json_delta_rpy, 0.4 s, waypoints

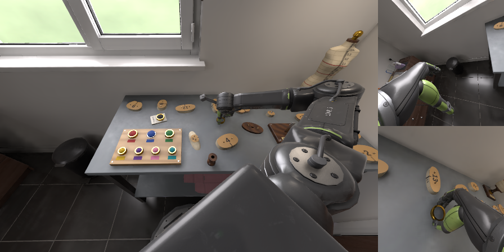R 381 -471 15, 0 0 -100, 44 -90 0, 40, tips 15 18 124, 24 73 125, 6 73 125, -10 40 59, -21 40 53. L 423 417 362, 0 0 -100, -100 0 0, 96, tips 15 12 123, 21 -106 124, 4 -106 125, -13 -107 122, -28 -104 102. Base. Head -35 49. Camera 84 -44 522, 53 -37 -76, -57 -82 0

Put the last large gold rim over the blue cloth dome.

{"right": {"position": {"x": 2.7, "y": 9.7, "z": 33.2}, "rotation": {"roll": -0.2, "pitch": -0.1, "yaw": 0.4}, "grip": 0.26, "thumb": {"thumb_x": 1.7, "thumb_y": 17.9, "thumb_z": -3.3}, "index": {"index_x": -1.2, "index_y": -9.1, "index_z": -1.7}, "middle": {"middle_x": -0.1, "middle_y": -8.6, "middle_z": -2.7}, "ring": {"ring_x": 0.0, "ring_y": 1.5, "ring_z": -2.9}, "little": {"little_x": -0.1, "little_y": 1.4, "little_z": -2.7}}, "left": {"position": {"x": 0.1, "y": -0.3, "z": 0.1}}, "base": {"forward": 0.1, "left": 0.2, "turn_left": 0.0}}
